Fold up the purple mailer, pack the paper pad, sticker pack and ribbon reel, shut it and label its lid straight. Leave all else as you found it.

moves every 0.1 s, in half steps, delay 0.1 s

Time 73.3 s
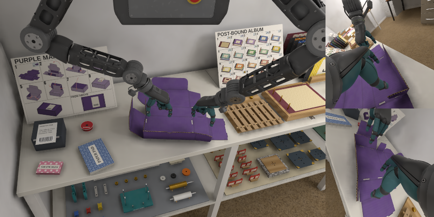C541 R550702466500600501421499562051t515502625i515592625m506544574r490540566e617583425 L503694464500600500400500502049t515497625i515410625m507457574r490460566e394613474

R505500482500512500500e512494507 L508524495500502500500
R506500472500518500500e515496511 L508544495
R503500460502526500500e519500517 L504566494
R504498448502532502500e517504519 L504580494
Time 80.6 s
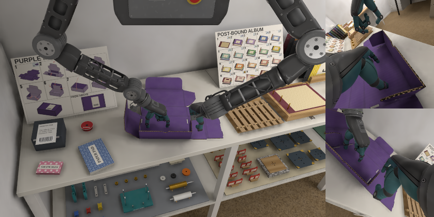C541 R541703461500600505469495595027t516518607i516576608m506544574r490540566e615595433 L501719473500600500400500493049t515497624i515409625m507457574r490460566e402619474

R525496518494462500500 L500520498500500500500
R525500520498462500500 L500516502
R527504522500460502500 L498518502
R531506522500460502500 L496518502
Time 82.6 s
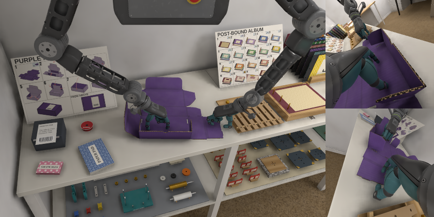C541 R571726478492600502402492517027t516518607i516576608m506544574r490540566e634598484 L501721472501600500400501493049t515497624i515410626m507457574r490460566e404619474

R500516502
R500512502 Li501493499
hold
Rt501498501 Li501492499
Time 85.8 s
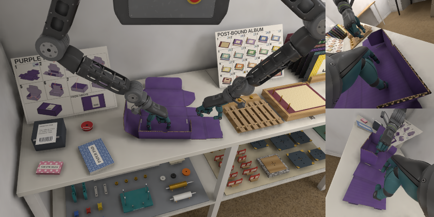C541 R558711478492600501402492516028t516517607i516577608m506544574r490540566e637592474 L502721472501600500400501493046t515496624i515412625m507457574r490460566e405620474

Lt500505500i500493500
R500500498 L488524501
R504502502 Lt500506500i500492499
R524518500
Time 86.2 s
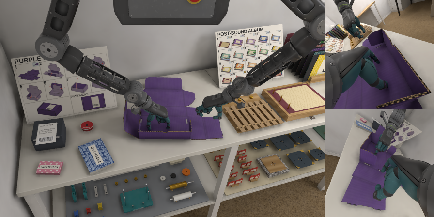C541 R558711478492600502402492517028t516517607i516577608m506544574r490540566e637592473 L502721472501600500400501493046t515495624i515412626m507457574r490460566e405620474

R548538501 Li500492499
R564550506 Lt500507500i500497500
R558548502 Li500502500
R538540501 Li500503500
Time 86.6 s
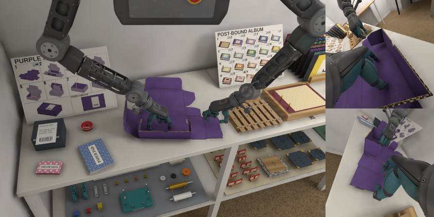C541 R569720479492600502402492517028t516517607i516577608m506544574r490540566e636594484 L503721472500600500400500493051t515497625i515405625m507457574r490460566e405620474

R514534501 Li500503500
R498530500 Lt500505499i500503500
R498526500 Li500504501
R498516500
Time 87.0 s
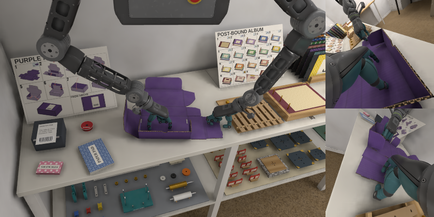C541 R571726479492600502402492517028t516517607i516577608m506544574r490540566e634598486 L503721472500600500400500493051t515498624i515406625m507457574r490460566e405620474

Li500505501
Rt501499500i500499500 Lt500504500i500505501
Lt500503500i500505501
Li500506501
R486506499 Lt501502500
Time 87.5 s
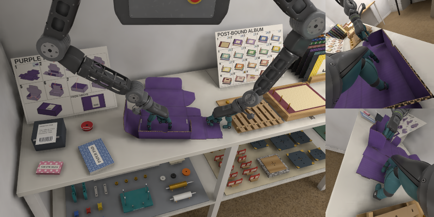C541 R571726479493600501402493517027t516518606i516576607m506544574r490540566e633598486 L503721472501600500400501493052t515499624i515407625m507457574r490460566e405620474

R476504498
R470504498 Li500506500
R474504498 Lt501501500
Li500507500
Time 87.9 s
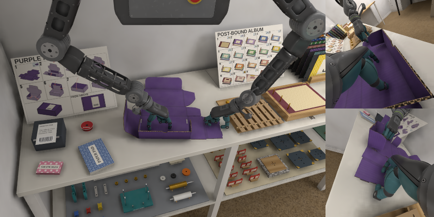C541 R568726479493600502402493517027t516517606i516575607m506544574r490540566e633599485 L503721472501600500400501493052t515499624i515408625m507457574r490460566e405620474

R488502499 Lt501500500
R488498499t501500500i499501500 Li501508501
R490490497i500501500e505494492 Lt502499501
R490482497e509488489
R488478497e511486491 Li500509501
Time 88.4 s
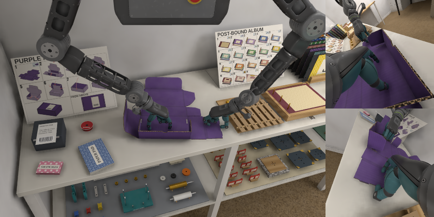C541 R567726479493600502402493517029t516516607i516576608m506544574r490540566e633599485 L503721472501600500400501493052t515499624i515407625m507457574r490460566e405620474

R484474499t501502500e513484491 Lt501499501i500509501
R480468499t501502499e515480485
R472460498t501503499 Lt501498501i500509501
R462458499 Lt502497500i500509501
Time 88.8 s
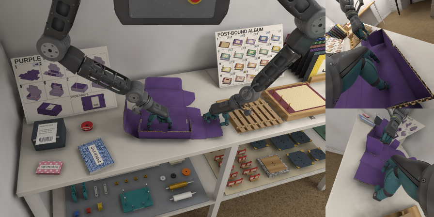C541 R566720478493600502402493517030t516515608i516577608m506544574r490540566e636595482 L503721472501600500400501493052t515499625i515408625m507457574r490460566e405620474

R450460499 Lt502496500
R444466498t501504498 Lt502495500
R454478499
Rt501505498 Lt502493500
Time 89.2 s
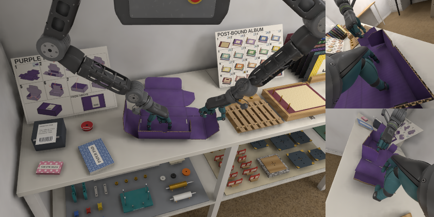C541 R559711478493600501402493517029t516516607i516577608m506544574r490540566e638592472 L503721472501600500400501493052t515500624i515409626m507457574r490460566e405620474

Li501509500
hold
Rt501500500 Lt503493501
Lt502493501
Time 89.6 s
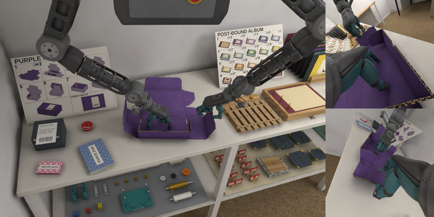C541 R558711478493600501402493517025t516520605i516577608m506544574r490540566e637592471 L503721472501600500400501493052t515499624i515408625m507457574r490460566e405620474

Rt501499501 Lt502492501i500511501
Rt501498501
R492504499 Lt502491501
R506508498
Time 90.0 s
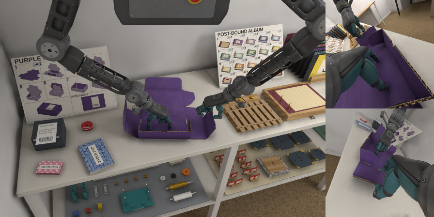C541 R558711478493600502402493517026t517519606i516577608m506544574r490540566e637592471 L503721472501600500400501493052t515500624i515408625m507457574r490460566e405620474

R528510500t501499500 Lt503490501
R550510499t501499500 Li501512500
R556506508t500499500 Lt503491501
R520506533498504500500t499500500 Li501512501
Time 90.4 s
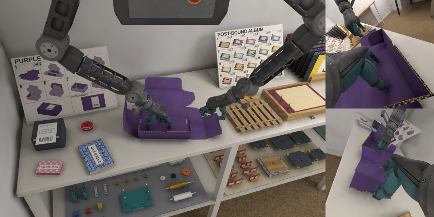C541 R566712478493600502402492517028t517517606i516577608m506544574r490540566e640589482 L502721472500600500400500493050t516498624i515409625m507457574r490460566e405620474

R474508562498508500500
R449510575500510500500 Lt502490501i500511501
R451510575500510500500
R453510575500510500500
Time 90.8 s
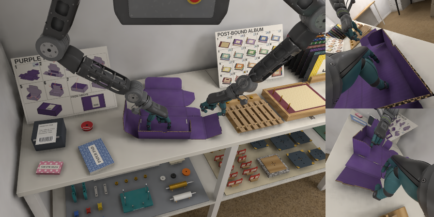C541 R562714489492600502403492522028t516517606i516577608m506544574r490540566e638592484 L502721472501600500400501493050t516498624i515409625m507457574r490460566e405620474

R453514575500508500500
R454532555500506500500 Lt503491501i501511501
R463548540502506500500
R479544519
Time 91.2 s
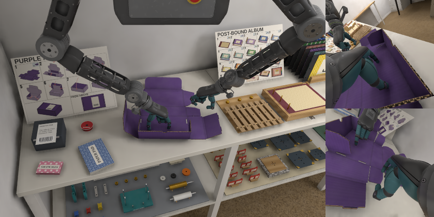C541 R551719504492600502404492528028t516518606i516577608m506544574r490540566e630603485 L502721472501600500400501493049t516498625i515409625m507457574r490460566e405620474

R494534506e480520527 Lt503491501
R502528500e484514525
R500526498e485512521
Re491506513
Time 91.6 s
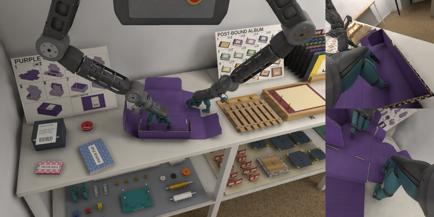C541 R550726506492600502405492529028t516518606i516577608m506544574r490540566e627606489 L502721472501600500400501493049t516497625i515410626m507457574r490460566e405620474

R500510498
Lt503490500
Ri500499500
R496508498t499498501 Li501510500
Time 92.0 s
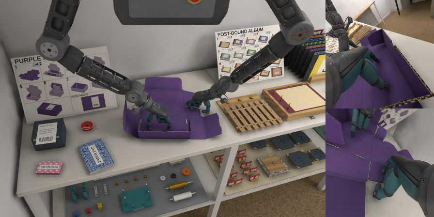C541 R550726506493600502405493529027t517519606i516577607m506544574r490540566e626606489 L503721472501600500400501493049t516498625i515410626m507457574r490460566e405620474

R488506497
R480504497
R476504496
R476504496 Lt503489501
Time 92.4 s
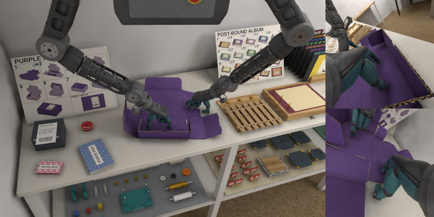C541 R550726506494600502405494529028t516517607i516576607m506544574r490540566e626607487 L503721472501600500400501493050t516498624i515410625m507457574r490460566e405620474

R482504497 Lt503488501
R486502495
R488496493 Li500509501
R491490491t501500500
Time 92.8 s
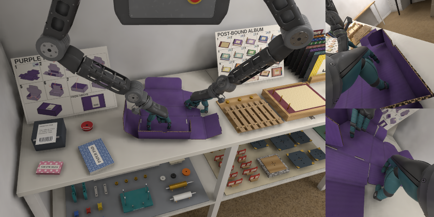C541 R548726506494600502405493529028t515517607i516576607m506544574r490540566e625608485 L503721472501600500400501493050t516498624i515410625m507457574r490460566e405620474

R490482493
R490476497t502502499
R486470497
R480466497t503503499e503494456
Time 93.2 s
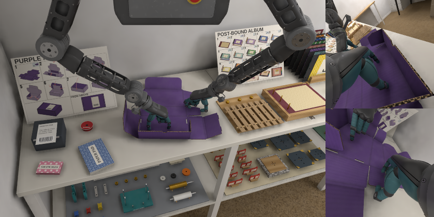C541 R547723505493600503405493529030t514515608i516576607m506544574r490540566e626607481 L502721472501600500400501493049t516497624i515409626m507457574r490460566e405620474

R470462496e497498452
R462460497500500502500t504504498e492502445 Lt504488500
R450462497 Li501509500
R442468498
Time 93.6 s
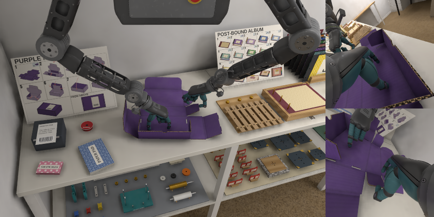C541 R543715505493600502404493528029t515516607i516576607m506544574r490540566e626606468 L503721472501600500400501493050t516498624i515410626m507457574r490460566e404620474

R436480496t503504498
R434494496
R438512496t501500500e453534481 Lt503487501i500508501
R446524498e452534493 Lt503487501i500509501
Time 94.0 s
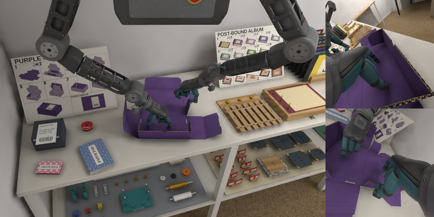C541 R531710505493600502404493529024t518521605i516576607m506544574r490540566e617611461 L502721472501600500400501493049t516497624i515409625m507457574r490460566e405620474

R454528501t500498501e456530499
R462532499t499498501
R470536500t499498501
R478540499t499498501 Lt503489501i500511501
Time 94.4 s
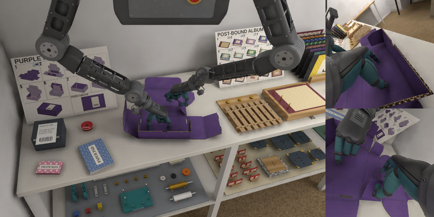C541 R522716505493600502404492529026t518519606i516576607m506544574r490540566e610616461 L502721472500600500400500493049t516496624i515408625m507457574r490460566e405620474

R486540499 Li501511501
R494530500t499499500
R502498500 Lt503490500
R510470501e519488487
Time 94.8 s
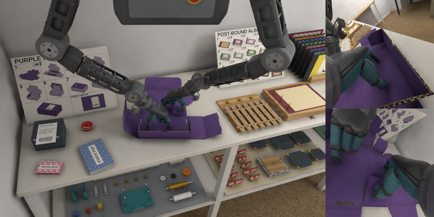C541 R519723505492600502405492529028t517517607i516576607m506544574r490540566e605620464 L502721472500600500400500493049t516496625i515409625m507457574r490460566e405620474

R522458499e533478486 Li500511500
R530460500t499500500e539474491
R540470499e540472497 Li500512500
R538480501t500501500e538476505
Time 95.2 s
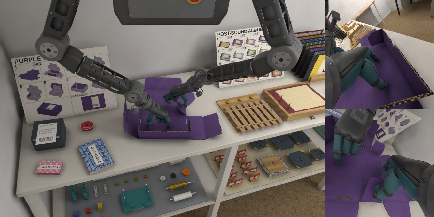C541 R523716505493600502404492529028t516517606i516576607m506544574r490540566e611616461 L502721472500600500400500493049t516497624i515409625m507457574r490460566e405620474

R524490500t501500500 Li501511501
hold
hold
Lt503490501
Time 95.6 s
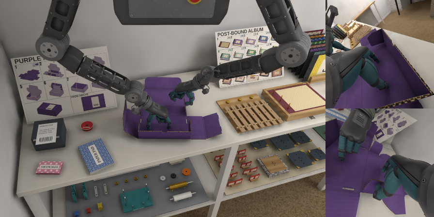C541 R528713505492600502405492529027t516517607i516576607m506544574r490540566e616613462 L502721472501600500400501493049t516497624i515409625m507457574r490460566e405620474

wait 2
R498502500
hold
R498502500
hold
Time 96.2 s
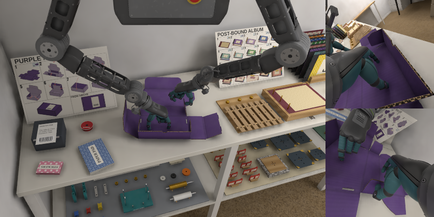C541 R528713505492600502405492529028t517517607i516576607m506544574r490540566e615613462 L502721472501600500400501493049t516497625i515410625m507457574r490460566e405620474

hold
R502502500t500501500i500499500
R516504501498496496500t501512500i501488501
R530508504499490492500
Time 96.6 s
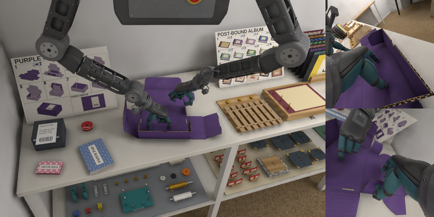C541 R528714505493600502404492528027t517518607i516575607m506544574r490540566e615613462 L502721472501600500400501493049t516497625i515410625m507457574r490460566e405620474

R538508505499488490500t501510500i502488500
R536508504497488490500t500505500
R522506503t499495499i500497498r500500499
Rt500503497i501491495m500500497r500500497
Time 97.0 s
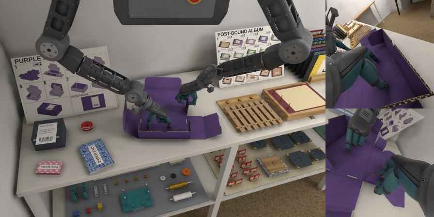C541 R536715506500600500402500521009t517529607i518561608m506544574r490540566e619611466 L502721472501600500400501493049t516497625i515410625m507457574r490460566e405620474

Rt501511494i503485492 Li500510501
R500500500500500498500t501502501i500502502m500500501r500500501
Rt500497502i498504504
Rt500499502i497510505m500500502
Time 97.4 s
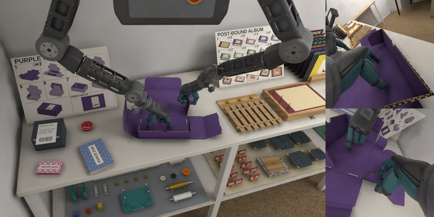C541 R536715506500600500402500520003t517532605i521555605m506544573r490540564e619611466 L502721472501600500400501493049t516497625i515410626m507457574r490460566e405620474

Rt500499501i499497501m500500501
Li501509500
hold
Ri500495500
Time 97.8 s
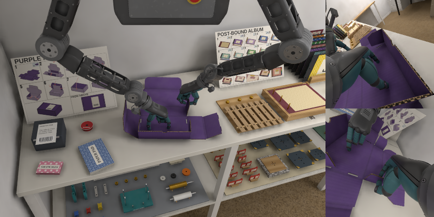C541 R536715506500600500402500520005t517530607i519555608m507544574r490540566e619611466 L502721472501600500400501493049t516497625i515410625m507457574r490460566e405620474

Rt500502499i500499499
Rt501508497i501495497m500500498r500500498 Lt503491500
Rt500505500i500498500m499500500r500500501
Rt500501500i500500501r500500501
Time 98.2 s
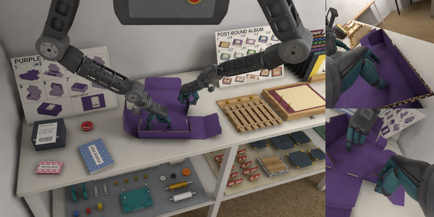C541 R536716506500600500402500520000t518533606i519552606m507544574r490540565e619611466 L502721472500600500400500493049t516497624i515410625m507457574r490460566e405620474

Rt501505497i501496498m500499499r500500499
Rt501511493i502491493m500500497r500500497
Rt502514492i503489491
Ri502491494m500500497r500500497
Rt502515492i502488493m500500497r500500497
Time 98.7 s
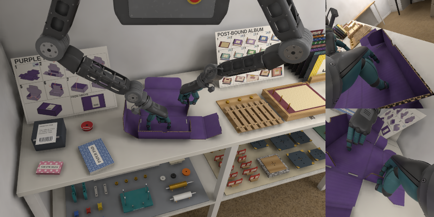C541 R536716506501600500402501520000t518535606i520550606m506545573r490540563e619611466 L502721472501600500400501493049t516497624i515410625m507457574r490460566e405620474

R499494492502500500500
R497490484504500500500m500500497r500500497 Li500509501
R496486476506502500500m500500497e500490470
R492486467508502499500e497490460
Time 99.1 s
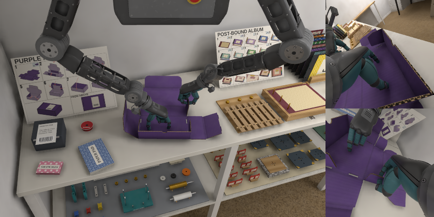C541 R536714505500600501402500520000t517535606i520549607m506546571r490540560e619611464 L502721472501600500400501493049t516497624i515409625m507457574r490460566e405620474

R491488459508500499500i503488491m500500497r500501498e488490443
R489490455508500499500e479490428
R489494451508502499500e471486424 Lt503491501
R490498447508502499500t505516490m500500498r500501499e469486426
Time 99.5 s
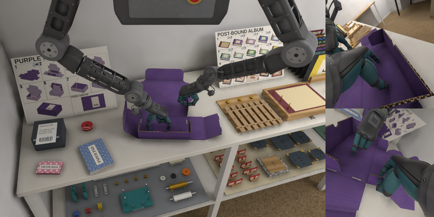C541 R534712498502600509402500520000t515534607i520548607m506548568r490541557e615608450 L502721472501600500400501494049t516497624i516410626m507457574r490460566e405620474

R492506445508500499500e467486430
R494514447508500499500e464486437
R497520452510500497500i503490492m500498499r500501499e463488447
R497526454508500497500e467492458 Li499508501
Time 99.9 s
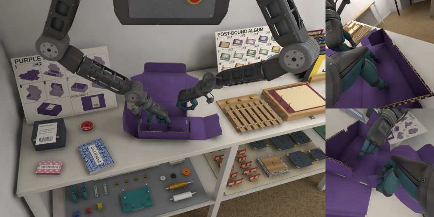C541 R533712491503599515402500520000t515535607i520548607m506548566r490542557e610606440 L502721472501600500400501494049t516497624i516410626m507457574r490460566e405620474

R499530462508500499500e472498472 Lt503491501
R500530470506500498500m500498499
R501526482 Li499508500
R503524492500500500500
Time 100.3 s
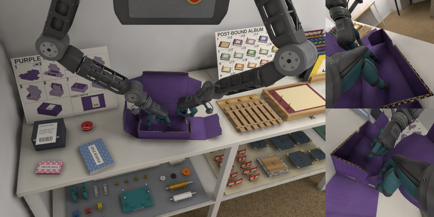C541 R532717483505597522402500520000t516535607i520549607m506547562r490543556e603605433 L502721472501600500400501494049t516497625i515410626m507457574r490460566e405620474

R504520498
R504520502e499512512
R504518504
hold
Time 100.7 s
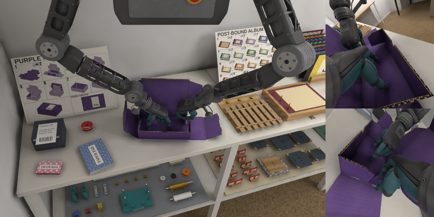C541 R532718482505597523402501520000t516534607i520548607m507546561r490543556e601605431 L502721472501600500400501494049t515497625i515410626m507457574r490460566e405620474

hold
hold
L488478497500490502500t503497501i499502501
L489432489500482502500t503499501i499501501
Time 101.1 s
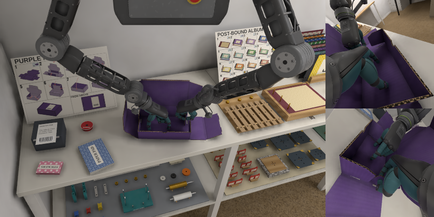C541 R532719482506597523402501520000t516534607i520548607m507546561r490543556e601605431 L502721472500600500400500493047t516495625i515410626m507457574r490460566e403619473

L497394484500480498500t499507500i500495500
L497390484502478498500t497508499i501493499
L481400483504470496500t497506499i501494499e455448425
L463414477505458492500t498504499e454434407
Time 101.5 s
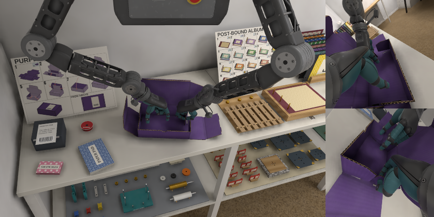C541 R532719482505597523402501520000t516534607i520548607m507546561r490543556e602605432 L500703469500600500402500480051t517499625i514408626m507457574r490460566e396614463

L447440480507450490500
L441460480507448488500
L437474482509450489500
L433480481509452491500e493426419
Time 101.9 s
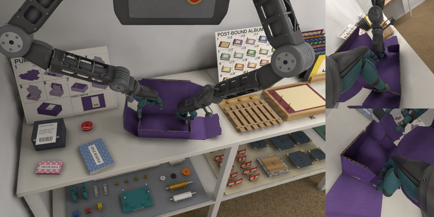C541 R532719482505597523402501520000t516534607i520548607m507546561r490543556e602605432 L491690465506600504414507449057t515502624i515405625m507457574r490460566e388599442

L427488481511452493500e489438451
L421494485513448493500e481458489
L415498484513446491500e480474507
L413500486515446491500e483484509
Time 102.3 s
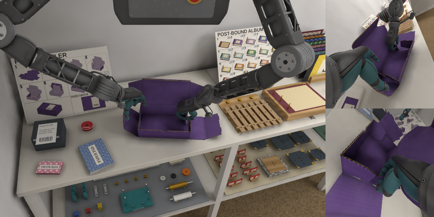C541 R532719482505597523402501520000t516534607i520548607m507546561r490543556e602605432 L475687462509599514438516424057t515502624i515405625m507457574r490460566e385585432

L421508489512446495500e496500504
L434520498508444499500e513512493
L449534507502444500500
L463546510498444502500
